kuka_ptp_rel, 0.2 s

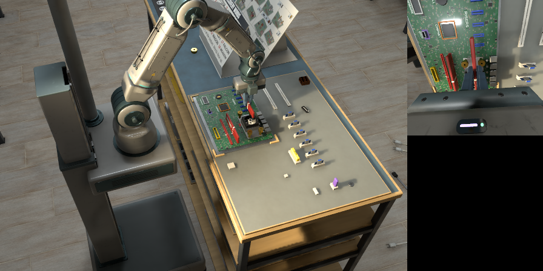R joints 1 26 8 118 -6 36 -78, 497 45 114, 1 0 -100, 100 -1 1, 6. Torso joints 542. Base. Camera -25 -1017 1257, 20 63 -75, 95 -32 -1

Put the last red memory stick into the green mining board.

PTP_REL {A1 2.97, A2 -4.67, A3 0.28, A4 9.01, A5 0.24, A6 -4.37, A7 -2.41}
GRIP(0.0)
